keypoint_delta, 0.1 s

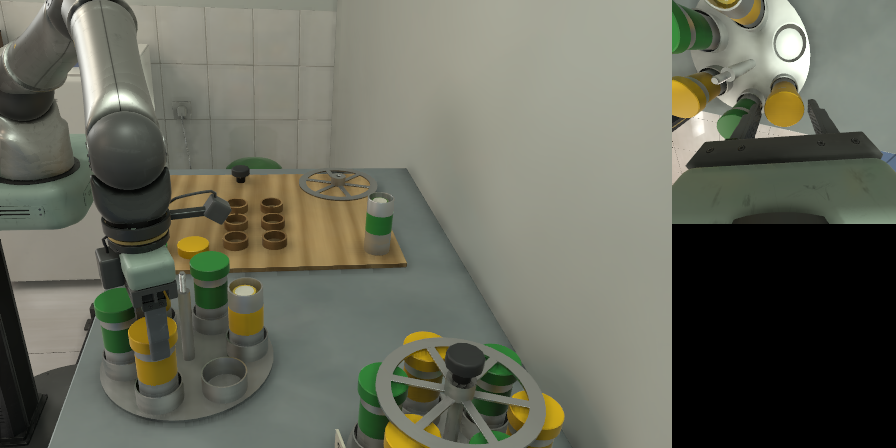R -195 451 570, 1 100 1, 47 0 -88, 67. Base. Camera 1414, 2 47 88, 100 -5 0

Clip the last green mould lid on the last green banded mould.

R499487501
